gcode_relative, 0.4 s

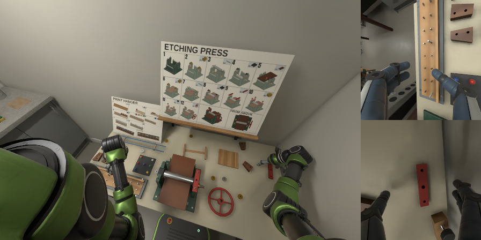R 573 -473 907, 6 -22 -97, -8 -97 22, 126, tips 0 -73 145, 12 72 147, -12 72 146. L 279 448 1017, -47 28 -84, 85 -11 -51, 43, tips 0 31 145, 12 -30 146, -12 -30 146. Base. Camera 108 19 1775, 62 17 -77, 26 -97 0

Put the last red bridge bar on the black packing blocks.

T1 G91 G1 X2.3 Y0.5 Z-0.9 A1.3 B3.6 C30.6 S126.1
T2 G91 G1 X0.0 Y0.0 Z0.0 A0.0 B0.0 C0.0 S43.5
